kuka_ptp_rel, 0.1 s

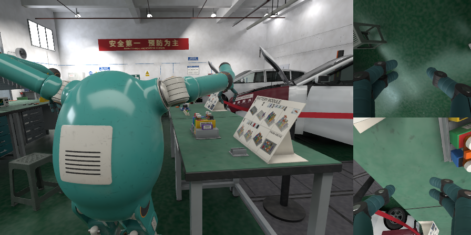R joints 90 64 -51 46 72 -85 -85, 664 -494 226, 36 -14 -92, 9 99 -11, 60, tips 0 -39 146, 12 38 146, -12 38 147. L joints 72 132 -67 121 -81 68 -107, 308 554 201, 21 24 -95, -47 -83 -31, 50, tips 0 34 145, 12 -33 147, -12 -32 147. Torso joints 469. Base. Camera -713 -384 378, 96 18 -19, 18 -98 -3

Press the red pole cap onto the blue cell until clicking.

END
